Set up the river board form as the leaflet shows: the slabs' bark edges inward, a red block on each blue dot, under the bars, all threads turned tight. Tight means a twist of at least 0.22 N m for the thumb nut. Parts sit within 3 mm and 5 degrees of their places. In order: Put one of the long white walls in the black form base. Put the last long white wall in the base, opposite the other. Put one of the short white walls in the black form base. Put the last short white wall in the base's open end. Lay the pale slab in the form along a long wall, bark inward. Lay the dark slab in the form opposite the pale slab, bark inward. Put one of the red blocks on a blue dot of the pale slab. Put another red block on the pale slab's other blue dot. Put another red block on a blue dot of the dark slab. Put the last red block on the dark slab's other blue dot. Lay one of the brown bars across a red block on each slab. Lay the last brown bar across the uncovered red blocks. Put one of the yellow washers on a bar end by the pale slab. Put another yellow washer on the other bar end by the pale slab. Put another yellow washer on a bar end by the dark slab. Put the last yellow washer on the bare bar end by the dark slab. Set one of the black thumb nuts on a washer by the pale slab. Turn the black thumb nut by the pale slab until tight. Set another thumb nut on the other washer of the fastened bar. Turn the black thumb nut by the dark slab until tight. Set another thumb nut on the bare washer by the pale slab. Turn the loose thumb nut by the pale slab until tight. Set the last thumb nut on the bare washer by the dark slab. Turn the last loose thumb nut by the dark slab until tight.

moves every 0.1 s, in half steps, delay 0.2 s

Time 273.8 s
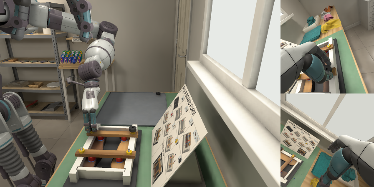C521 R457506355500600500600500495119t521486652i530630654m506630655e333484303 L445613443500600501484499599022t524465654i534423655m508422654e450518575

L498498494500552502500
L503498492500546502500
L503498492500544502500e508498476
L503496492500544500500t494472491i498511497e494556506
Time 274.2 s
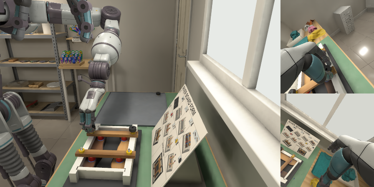C521 R456506355499600500600501495119t521486652i530630654m506630655e333484303 L445613444500600501524499597022t526465654i534424654m508422653e457498564

L500498494498542502500e487578513
L500498494498528502500t491472491m501506498
hold
Lt489473490i498511496m501507497
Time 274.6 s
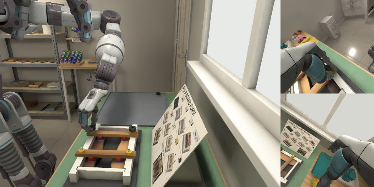C521 R457506356500600500600500495119t521486652i530630654m506630655e333484303 L445613444500600500545500589021t527465654i534424655m508422654e455509566

hold
Lt495480494i499508497m500505498
Lt497493499i500502500m500502500
Lt500499500i500499500m500499500
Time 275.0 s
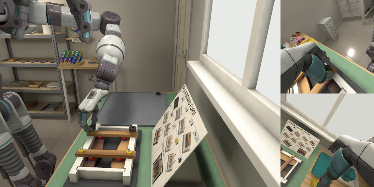C521 R457506355500600500600500495119t521486652i530630654m506630655e333484303 L445613444500600501545499589021t527465654i534425654m508422653e455509566

Lt499500500
L500498494t499500500i499498500m500498500
Lt498499499
Lt498500499i500496500m500497500
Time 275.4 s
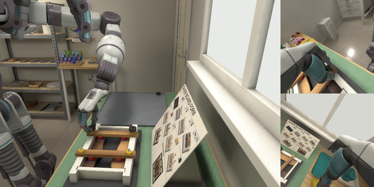C521 R456506355500600500600500495119t521486652i530630654m506630655e333484303 L445612443500600501546500589027t529469654i534423655m508421654e455509566

Lt496503499i500492500m500493500
Lt493503499i500491500m501493501
Lt492502499m501496501
Lt495500499
